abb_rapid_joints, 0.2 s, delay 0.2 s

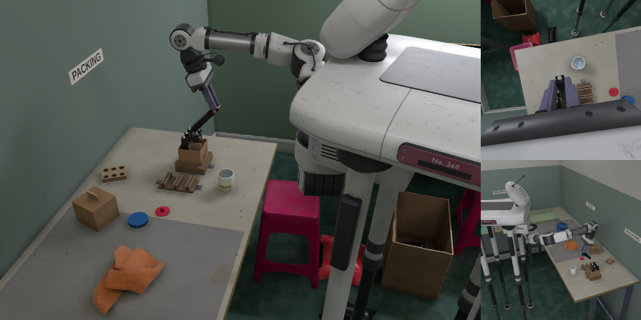R joints 63 113 -86 86 114 -116 3, 686 -184 271, -33 -13 -93, -39 92 1, 16. Torso joints 615. Base. Camera -57 791 915, 45 -68 -57, -84 -54 -2
MoveAbsJ [62.8,112.9,-86.4,86.5,114.2,-115.7,2.7], vmax, fine, tool0;
g_MoveTo 16.0;
Set_torso [614.5];
Set_base [0.0,0.0,0.0];

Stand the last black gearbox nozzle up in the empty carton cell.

MoveAbsJ [55.1,120.8,-96.5,83.7,114.2,-115.7,-14.9], vmax, fine, tool0;
g_MoveTo 0.0;
